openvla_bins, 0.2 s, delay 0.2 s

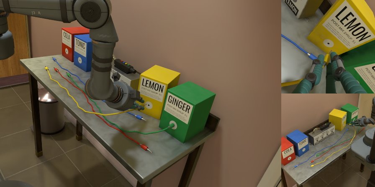R -3 48 978, 43 22 87, 46 -89 0, 19. Camera 605, 15 -87 -47

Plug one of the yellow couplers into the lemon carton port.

132 134 139 136 120 120 18
